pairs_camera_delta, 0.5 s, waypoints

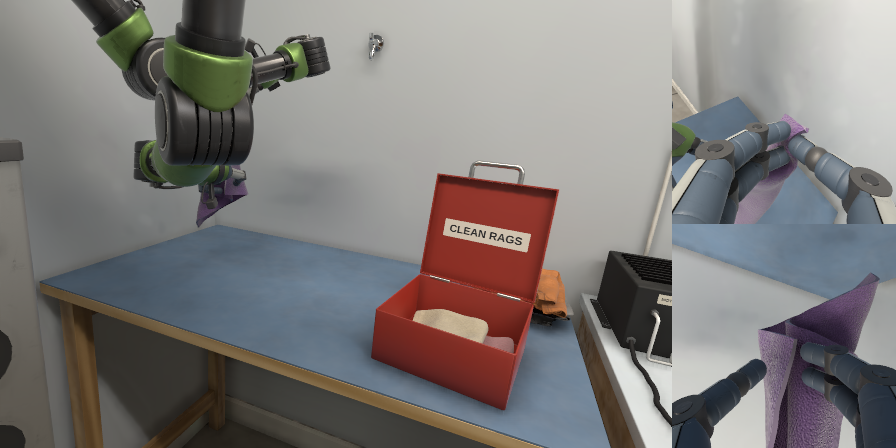R -270 -99 1004, 4 15 99, -98 19 2, 28, tips 0 -23 146, 12 22 147, -12 22 147. L -270 -309 982, -88 48 3, -27 -55 79, 0, tips 0 12 145, 12 -3 146, -12 -1 146. Base. Camera 397, 7 -97 -25

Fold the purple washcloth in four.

R: position x=+10 y=-1 z=+19 rotation rx=+0.0 ry=+0.0 rz=-0.1 thumb thumb_x=+0 thumb_y=+0 thumb_z=-1 index index_x=+0 index_y=+0 index_z=+0 middle middle_x=+0 middle_y=+0 middle_z=+0 | L: position x=+0 y=+0 z=+0 rotation rx=+0.0 ry=+0.0 rz=+0.1 thumb thumb_x=+0 thumb_y=-24 thumb_z=-13 index index_x=+0 index_y=+18 index_z=-10 middle middle_x=+0 middle_y=+19 middle_z=-10 | base forward=+0 left=+0 turn_left=+0.0
